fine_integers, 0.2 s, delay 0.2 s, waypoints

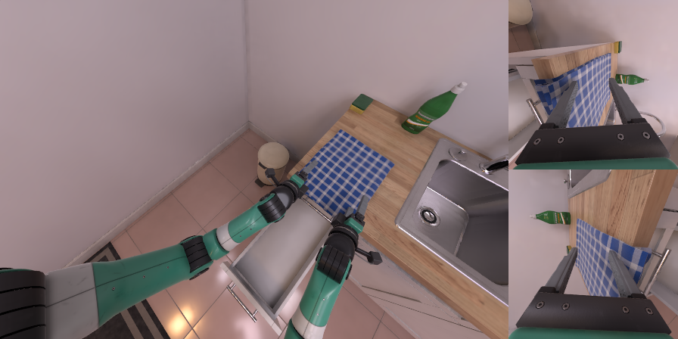R 589 -100 955, 92 0 -39, -39 0 -92, 59. L 589 88 956, 92 0 -39, 39 -1 92, 59. Base. Camera 247 43 1504, 33 31 -89, 68 -73 0
58898,-10047,95548,-14959,15026,-9896,5943,58885,8820,95639,15066,14953,9897,5925,0,0,0

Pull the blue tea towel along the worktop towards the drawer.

58382,-10104,96582,-15080,15140,-9806,6444,58376,8916,96781,15141,15065,9820,6426,-35,-22,0
